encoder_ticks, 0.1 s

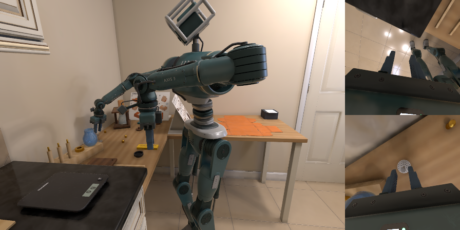R joints 78 49 -113 54 -92 49 59, 561 -499 90, 19 -19 -96, -73 -69 -1, 28. L joints 107 66 -113 123 92 -81 36, 370 272 271, -1 0 -100, -35 -94 0, 37. Torso joints 498. Base. Camera 515 830 536, -37 -89 -28, -92 39 -3
2931,2609,765,2664,996,2611,2716,28,3266,2799,767,3450,3097,1127,2452,37,498,0,0,2048

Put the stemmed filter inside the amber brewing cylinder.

2895,2586,772,2622,1006,2587,2704,28,3266,2799,767,3450,3097,1127,2452,37,498,0,0,2048
